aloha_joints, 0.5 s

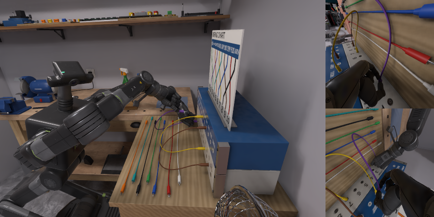R joints 135 15 -94 87 80 -63 -27, 621 26 175, 77 -32 -56, 16 94 -31, 1, tips 18 34 107, 20 56 109, 7 45 63, -11 43 55, -22 42 51. L joints 120 44 -102 88 91 -40 -69, 701 181 35, 81 17 -57, 1 95 30, 1, tips 18 -35 106, 18 -57 108, 7 -45 63, -10 -43 56, -22 -42 50. Torso joints 137. Base. Camera 612 -694 513, -9 91 -41, 100 8 -4
[2.100, 0.765, -1.787, 1.544, 1.594, -0.694, -1.207, 0.01, 0.018, -0.035, 0.106, 0.018, -0.057, 0.108, 0.007, -0.045, 0.063, -0.010, -0.043, 0.056, -0.022, -0.042, 0.050, 2.358, 0.262, -1.640, 1.510, 1.391, -1.108, -0.472, 0.01, 0.018, 0.034, 0.107, 0.020, 0.056, 0.109, 0.007, 0.045, 0.063, -0.011, 0.043, 0.055, -0.022, 0.042, 0.051, 0.137, 0.000, 0.000, 0.000]

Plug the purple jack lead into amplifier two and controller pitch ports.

[2.088, 0.745, -1.777, 1.501, 1.612, -0.695, -1.238, 0.00, 0.021, -0.056, 0.093, 0.023, -0.037, 0.094, 0.007, -0.045, 0.063, -0.010, -0.043, 0.056, -0.022, -0.041, 0.051, 2.356, 0.261, -1.640, 1.507, 1.391, -1.107, -0.474, 0.00, 0.019, 0.043, 0.102, 0.020, 0.048, 0.104, 0.007, 0.045, 0.063, -0.011, 0.043, 0.055, -0.021, 0.042, 0.051, 0.137, 0.000, 0.000, 0.000]
